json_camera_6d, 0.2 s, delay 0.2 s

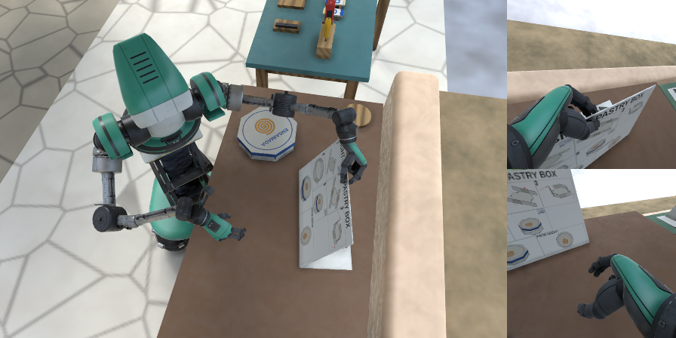R -67 203 1405, 44 7 90, 66 65 -37, 64, tips 15 7 124, 24 87 126, 6 86 125, -10 40 66, -21 39 60. L 319 42 1315, -41 89 20, -91 -40 -11, 1, tips 16 -36 124, 24 -53 126, 6 -51 124, -10 -41 65, -22 -39 59. Base. Camera 1405, -5 -53 -85
{"right": {"position": [-0.067, 0.203, 1.405], "rotation": [0.609, -0.755, -0.243, 0.661, 0.652, -0.373], "gripper": 0.064, "thumb": [0.015, 0.007, 0.124], "index": [0.024, 0.087, 0.126], "middle": [0.006, 0.086, 0.125], "ring": [-0.010, 0.040, 0.066], "little": [-0.021, 0.039, 0.060]}, "left": {"position": [0.319, 0.042, 1.315], "rotation": [0.017, 0.229, -0.973, -0.910, -0.400, -0.109], "gripper": 0.001, "thumb": [0.016, -0.036, 0.124], "index": [0.024, -0.053, 0.126], "middle": [0.006, -0.051, 0.124], "ring": [-0.010, -0.041, 0.065], "little": [-0.022, -0.039, 0.059]}, "base": [0.000, 0.000, 0.000]}

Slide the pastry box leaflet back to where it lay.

{"right": {"position": [-0.067, 0.202, 1.404], "rotation": [0.609, -0.755, -0.242, 0.660, 0.652, -0.373], "gripper": 0.064, "thumb": [0.015, 0.007, 0.124], "index": [0.024, 0.086, 0.125], "middle": [0.006, 0.086, 0.125], "ring": [-0.010, 0.040, 0.067], "little": [-0.021, 0.039, 0.060]}, "left": {"position": [0.308, -0.009, 1.347], "rotation": [-0.015, 0.230, -0.973, -0.897, -0.434, -0.089], "gripper": 0.000, "thumb": [0.018, -0.067, 0.110], "index": [0.019, -0.035, 0.116], "middle": [0.005, -0.040, 0.117], "ring": [-0.010, -0.040, 0.060], "little": [-0.020, -0.040, 0.055]}, "base": [0.000, 0.000, 0.000]}
